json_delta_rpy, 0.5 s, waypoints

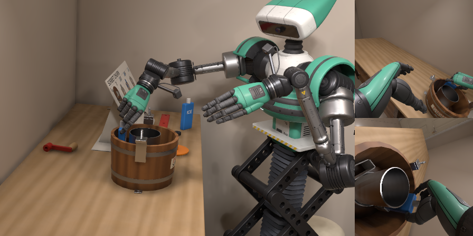R 653 -26 167, 47 -21 -86, 44 90 2, 36, tips 15 12 125, 15 81 125, 6 45 62, -10 43 56, -22 42 51. L 489 251 303, 36 -68 -63, -90 -42 -7, 96, tips 15 12 123, 21 -106 124, 4 -106 125, -13 -107 122, -28 -104 102. Base. Camera 1179 1309 645, -45 -84 -29, -89 45 8

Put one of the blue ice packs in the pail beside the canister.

{"right": {"position": {"x": -0.5, "y": 0.5, "z": -13.3}, "rotation": {"roll": 0.0, "pitch": 0.0, "yaw": 0.1}, "grip": 0.22, "thumb": {"thumb_x": -0.1, "thumb_y": 19.9, "thumb_z": -2.9}, "index": {"index_x": 1.8, "index_y": -19.8, "index_z": -3.1}, "middle": {"middle_x": 0.0, "middle_y": -0.8, "middle_z": 0.7}, "ring": {"ring_x": -0.3, "ring_y": -0.6, "ring_z": 0.2}, "little": {"little_x": 0.4, "little_y": 0.0, "little_z": 0.1}}, "left": {"position": {"x": 0.0, "y": -0.1, "z": 0.0}}}
